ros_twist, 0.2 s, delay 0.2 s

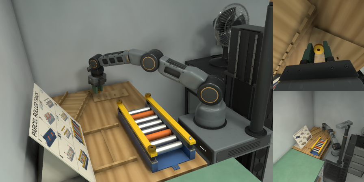R 510 -488 53, 9 -18 -98, -89 -46 1, 28. Base. Camera 691 813 616, -28 -86 -42, -94 34 -8

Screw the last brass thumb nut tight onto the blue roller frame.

twist: {linear: {x: -0.072, y: 0.243, z: 0.104}, angular: {x: 0.06, y: -0.02, z: 0.22}}
gripper: {position: 0.000}
cmd_vel: {linear: {x: 0.000, y: 0.000}, angular: {z: 0.00}}
